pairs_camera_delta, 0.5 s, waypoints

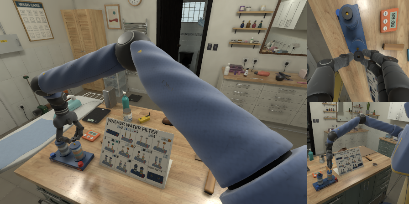R -457 205 792, -1 86 51, 59 -41 70, 19, tips 0 -22 176, 15 21 177, -15 19 178. Base. Camera 780, 0 -86 -51

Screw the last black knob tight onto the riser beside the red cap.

position x=-9 y=+17 z=+13 rotation rx=+0.0 ry=+0.4 rz=+0.3 grip=-14 thumb thumb_x=+0 thumb_y=+10 thumb_z=-3 index index_x=+0 index_y=-8 index_z=-3 middle middle_x=+0 middle_y=-9 middle_z=-3 | base forward=+0 left=-1 turn_left=+0.0
